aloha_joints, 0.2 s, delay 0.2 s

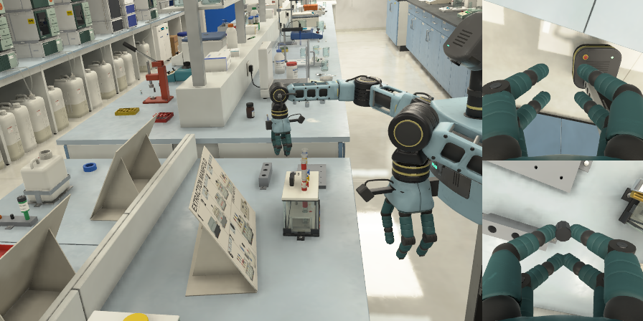R joints 111 80 -110 76 -87 92 81, 440 -560 156, -1 0 -100, -7 100 0, 12, tips 19 -13 130, 19 15 131, -19 6 127, -19 -5 128. L joints 137 73 -107 111 -67 111 -50, 382 331 317, 0 0 -100, 0 -100 0, 30, tips 19 23 131, 19 -23 131, -19 -23 131, -19 23 131. Torso joints 641. Base. Camera 720 1002 798, -7 -92 -39, -99 11 -7
[2.384, 1.279, -1.870, 1.934, -1.176, 1.937, -0.876, 0.27, 0.019, 0.023, 0.131, 0.019, -0.023, 0.131, -0.019, -0.023, 0.131, -0.019, 0.023, 0.131, 1.940, 1.404, -1.918, 1.318, -1.518, 1.609, 1.406, 0.10, 0.019, -0.013, 0.130, 0.019, 0.015, 0.131, -0.019, 0.006, 0.127, -0.019, -0.005, 0.128, 0.641, 0.000, 0.000, 0.000]

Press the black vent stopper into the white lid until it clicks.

[2.387, 1.279, -1.868, 1.933, -1.173, 1.940, -0.875, 0.27, 0.019, 0.023, 0.131, 0.019, -0.023, 0.131, -0.019, -0.023, 0.131, -0.019, 0.023, 0.131, 2.014, 1.300, -1.953, 1.528, -1.456, 1.624, 1.710, 0.00, 0.019, 0.003, 0.123, 0.019, -0.011, 0.118, -0.019, -0.009, 0.119, -0.019, 0.011, 0.118, 0.640, 0.000, 0.000, 0.000]
